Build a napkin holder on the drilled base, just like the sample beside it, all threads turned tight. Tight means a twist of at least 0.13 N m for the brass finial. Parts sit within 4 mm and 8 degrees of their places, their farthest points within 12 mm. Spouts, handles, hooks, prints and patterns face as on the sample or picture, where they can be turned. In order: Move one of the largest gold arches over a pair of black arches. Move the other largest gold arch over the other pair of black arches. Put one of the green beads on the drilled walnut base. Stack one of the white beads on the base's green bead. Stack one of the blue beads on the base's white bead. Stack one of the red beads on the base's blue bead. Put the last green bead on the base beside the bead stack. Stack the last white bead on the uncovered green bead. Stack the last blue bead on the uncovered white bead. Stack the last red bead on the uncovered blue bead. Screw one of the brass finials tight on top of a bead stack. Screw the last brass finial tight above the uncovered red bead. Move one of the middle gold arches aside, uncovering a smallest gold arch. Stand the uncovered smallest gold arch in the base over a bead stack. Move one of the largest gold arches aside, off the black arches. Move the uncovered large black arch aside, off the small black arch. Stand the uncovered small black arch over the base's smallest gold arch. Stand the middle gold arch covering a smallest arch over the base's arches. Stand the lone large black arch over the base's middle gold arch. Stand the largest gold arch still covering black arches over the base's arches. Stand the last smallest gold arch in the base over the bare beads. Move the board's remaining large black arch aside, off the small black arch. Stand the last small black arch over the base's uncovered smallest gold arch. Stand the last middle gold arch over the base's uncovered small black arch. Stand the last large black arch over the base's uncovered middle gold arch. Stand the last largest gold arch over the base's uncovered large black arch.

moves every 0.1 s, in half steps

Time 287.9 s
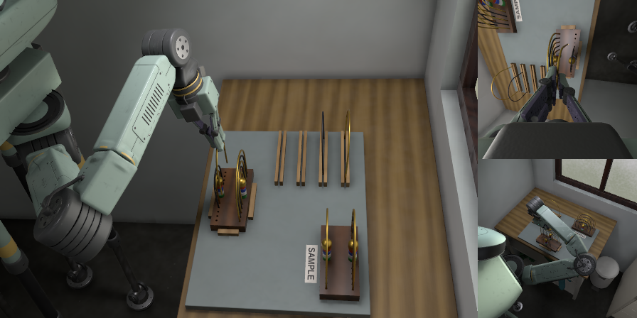C547 R465727471524597497404524511002e414689393

R485566505
R491544502
R498524502
R500510500
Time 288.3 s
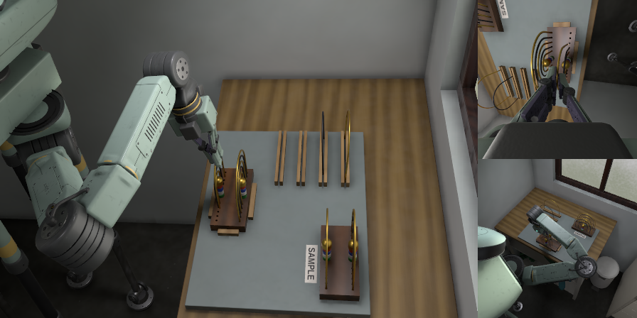C547 R463737472524597497404524511002e414693391

R500504500
hold
hold
R496500499500502500500
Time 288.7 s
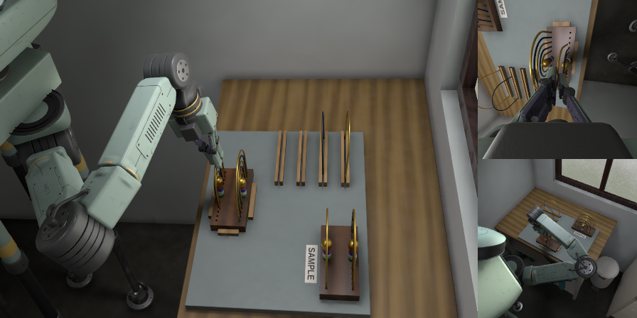C547 R463738472524597497404524511002e414693391

R494502499500506500500
R494502497
R496504497
R498506498
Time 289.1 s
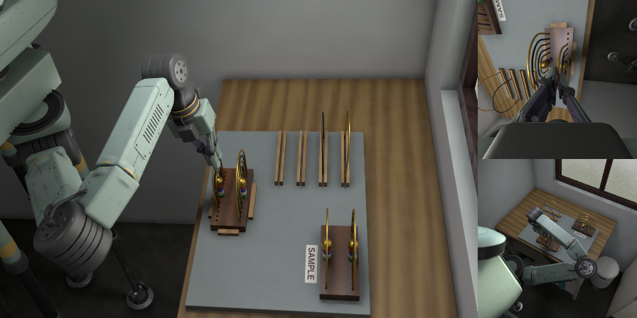C547 R462739472524597497404524514002e413693391

R500506500
R500508500
R500508500
hold
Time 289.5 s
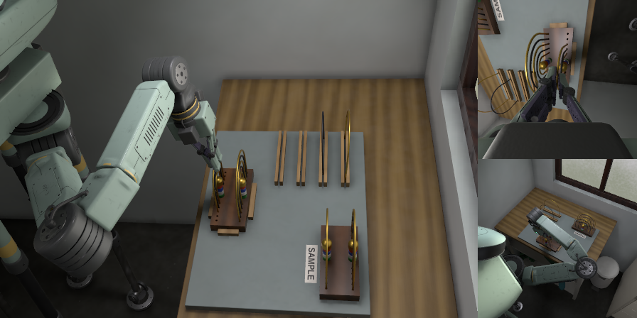C547 R462740471524597497404524514002e413694391

hold
R500508500
R500510500
R500508500
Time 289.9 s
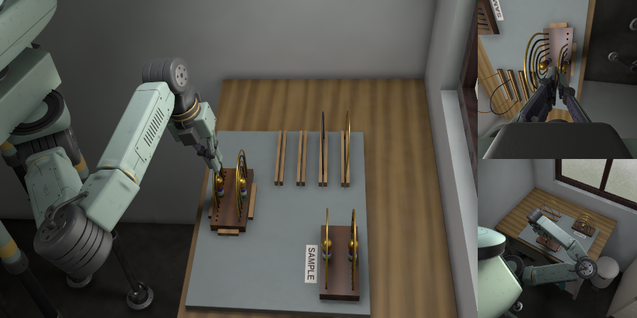C547 R462741471524597497404524514002e413694391

hold
hold
R500512500e504510499
R500518500e505516497
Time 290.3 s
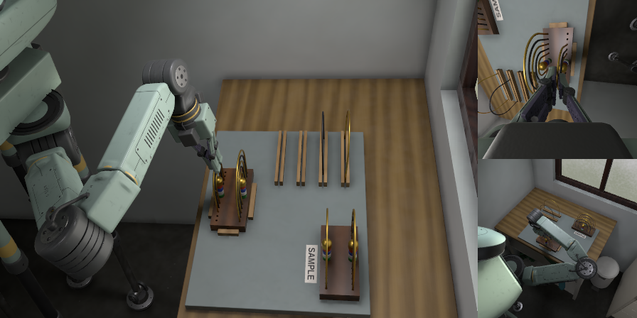C547 R462742471524597497404525514002e413695391

R500520500
R500522500
R498522500
R498520500
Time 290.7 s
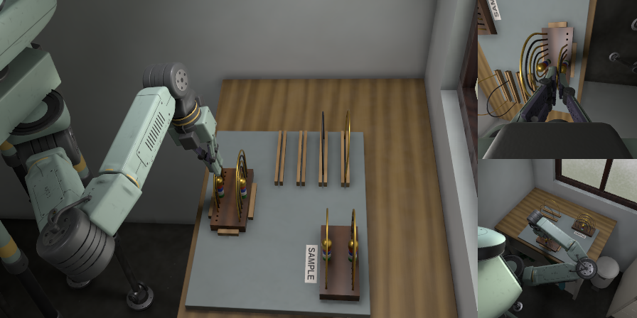C547 R462744471525597497404525514002e414696390

R500520500
R500522500
hold
hold
R500510500
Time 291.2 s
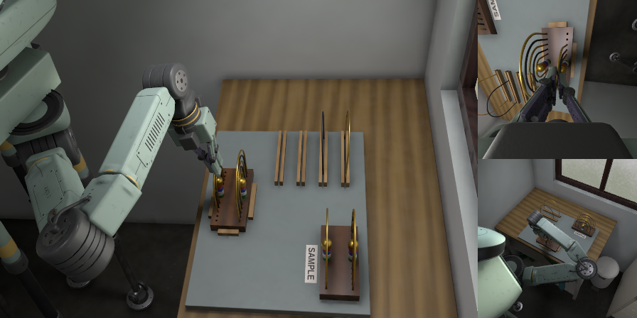C547 R462744471525597497404525514002e414696390

R498500502500500502510
R500498500500500502508
R500498500
hold
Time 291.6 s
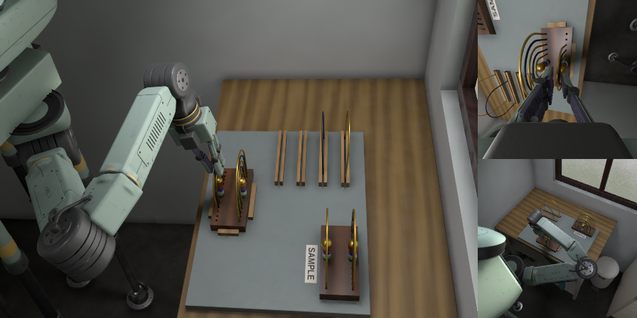C547 R462744471524597496404524514014e414696390

R500498500
R498484502
R499470506500500500510
R521456526
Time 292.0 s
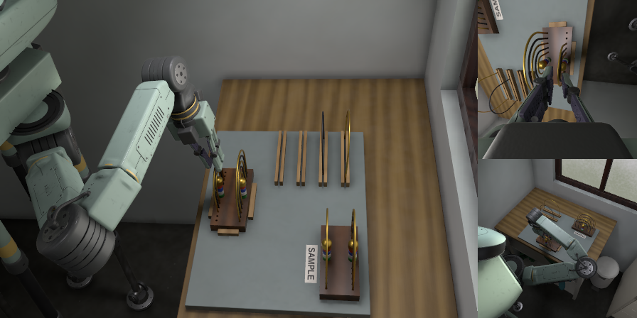C547 R462739473524597497404524514017e414694391

R546450547
R562450557500498500500
R570450558
R580456552
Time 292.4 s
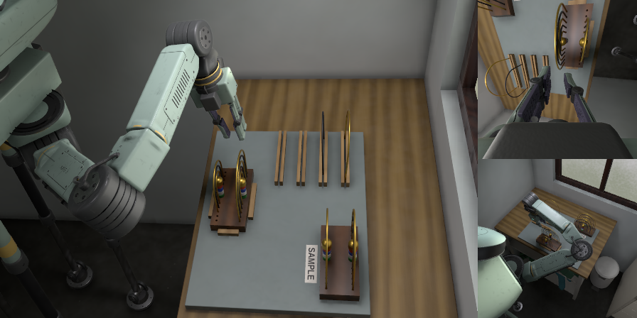C547 R476728485523597497404524513024e427685402

R589464547
R596476541500498498500
R599486535
R601496534
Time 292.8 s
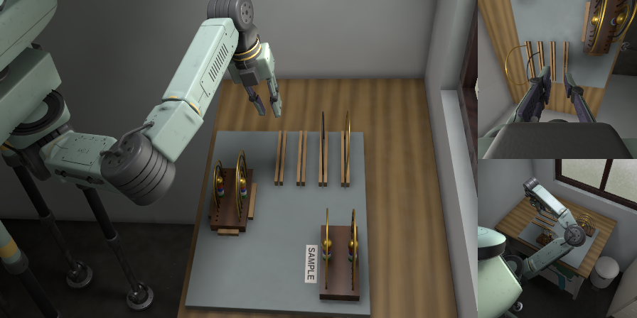C547 R497723494523597497404523512024e440682416

R603504534
R600518531
R594532528500498498500
R574546520
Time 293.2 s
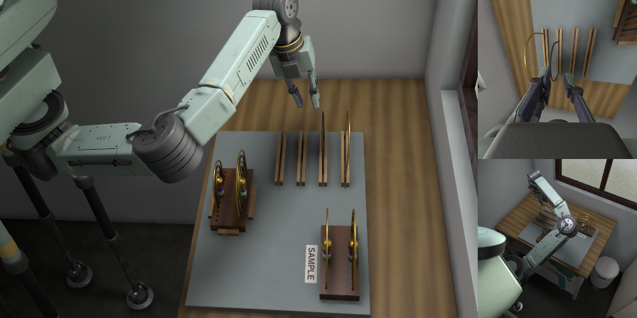C547 R517728501523597497403523512024e451684429

R549552511
R528544503
R515530499
R504516499
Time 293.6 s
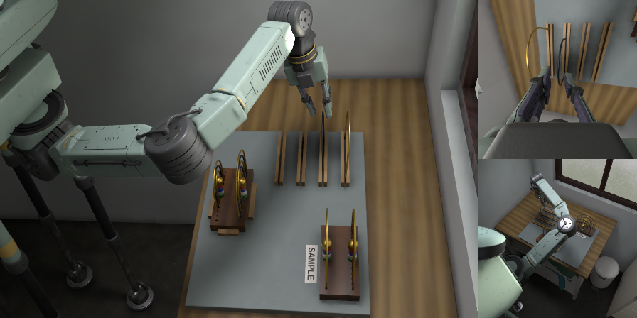C547 R523736501523597497403524512024e454689432

hold
hold
hold
R502512498
R507524497
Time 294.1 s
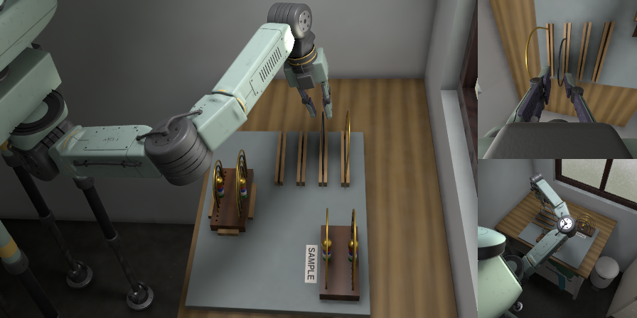C547 R523737501524597497404524511024e454690432

R509528498
R506524499
R504514499
hold
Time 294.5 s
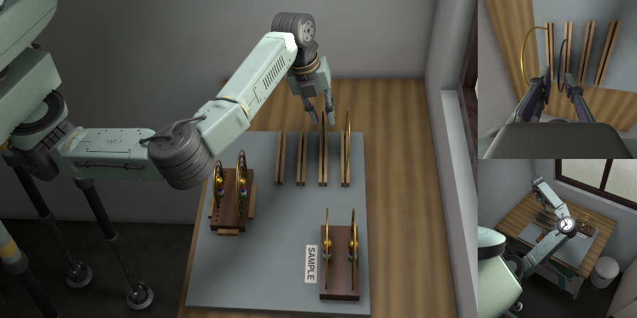C547 R524742501524597497404524511024e455692431

hold
R500500500500500500476
hold
hold
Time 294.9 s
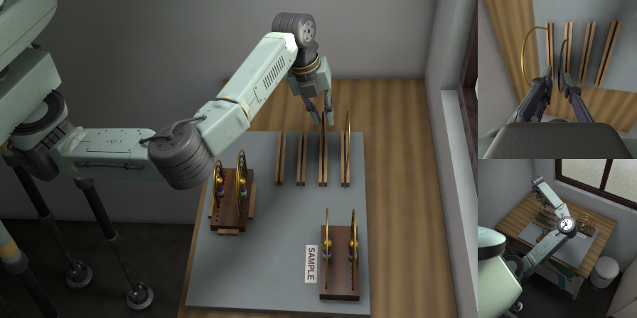C547 R524742501524597497404524511018e455692431

hold
hold
hold
hold
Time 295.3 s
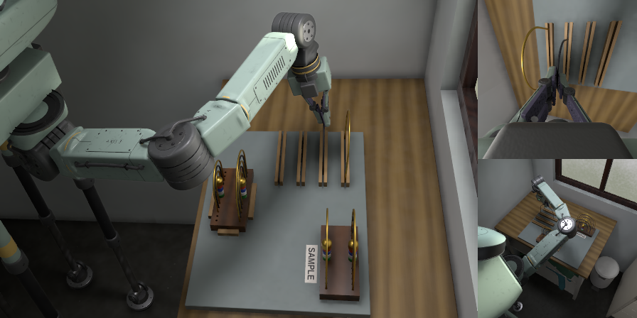C547 R524742501524597497404524511003e455692431

hold
hold
hold
R500496500
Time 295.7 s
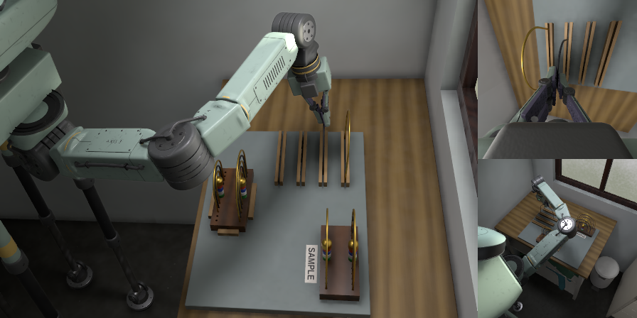C547 R524742501524597497404524511002e455692431

R500484500
R496470501
R473460501500502498500
R447456502500504498500e481480480
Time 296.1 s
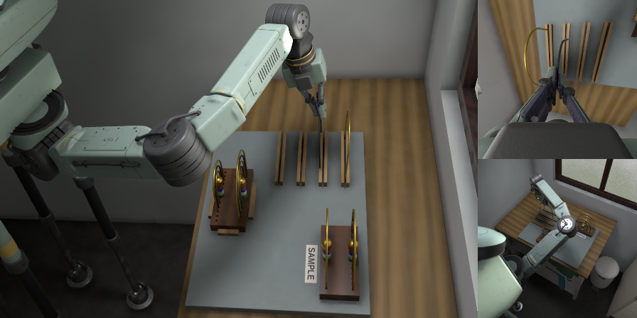C547 R522736501524597497404524512002e454689431

R426454502502510500500
R412454504504518501500
R407460505506522501500
R403462506506524501500
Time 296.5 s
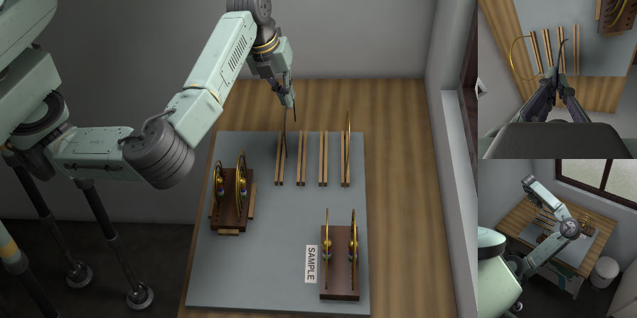C547 R504726502525597497406525524002e447683425

R401466506506524503500e479486480
R401470506506522503500e489504482
R400474501504516501500e484498479
R400478493502508502500
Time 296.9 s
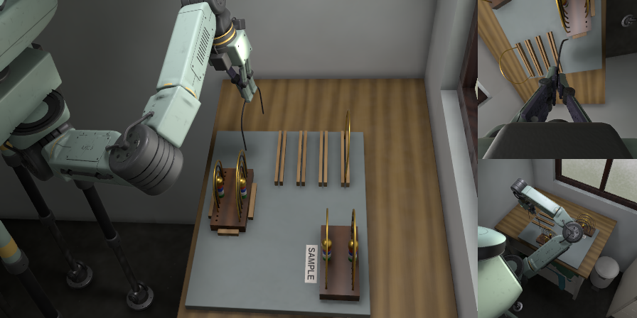C547 R480719503525597497411524539002e443681420

R404486478500498502500
R408496458497490504500
R422504438495484503500e447514439
R435512424493478503500e440528430
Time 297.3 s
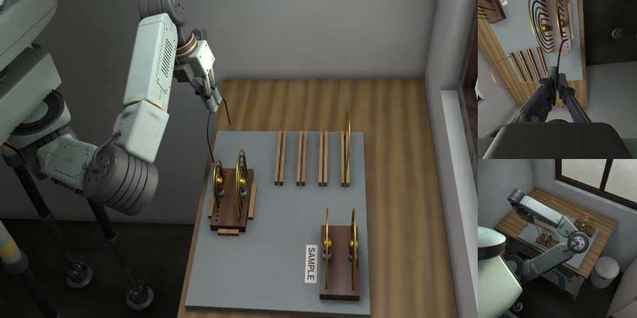C547 R462719492525597497408525531002e433681410

R451522417493476503500e437542427
R469530419493478503500e432542432
R492538427495480503500e425526445
R513542443495486503500e442520460
